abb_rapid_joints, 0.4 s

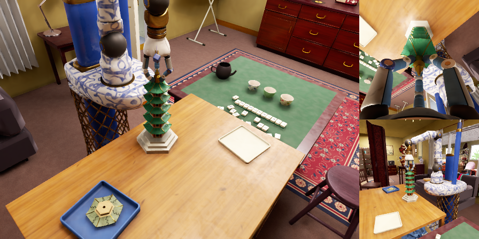R joints 10 -4 2 116 0 68 155, 382 -46 320, 0 0 -100, -96 -29 0, 19, tips 0 -18 146, 15 9 146, -16 9 147. Torso joints 583. Base. Camera 930 -557 757, -49 59 -64, 73 68 5
MoveAbsJ [10.4,-3.9,2.0,116.4,0.4,67.7,154.5], vmax, fine, tool0;
g_MoveTo 19.4;
Set_thumb [0.0,-17.7,146.0];
Set_index [15.1,8.5,146.3];
Set_middle [-15.6,9.0,146.5];
Set_torso [582.7];
Set_base [0.0,0.0,0.0];

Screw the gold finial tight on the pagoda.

MoveAbsJ [10.8,-4.0,2.4,116.4,0.4,67.7,166.0], vmax, fine, tool0;
g_MoveTo 4.4;
Set_thumb [0.0,-9.9,142.4];
Set_index [4.3,3.5,141.2];
Set_middle [-5.6,1.0,140.5];
